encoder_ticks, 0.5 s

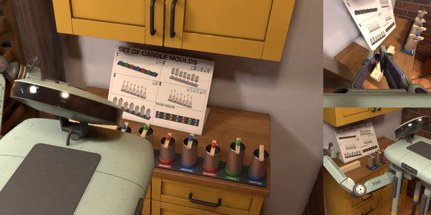R joints -89 86 51 80 44 97 49, 633 279 193, 42 -77 -48, -87 -50 3, 13. Torso joints 613. Camera -478 -339 1017, 78 16 -60, 22 -97 3
1032,3023,2625,2963,2546,3152,2604,13,613

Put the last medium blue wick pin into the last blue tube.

1039,3044,2613,3143,2506,3043,2497,7,611
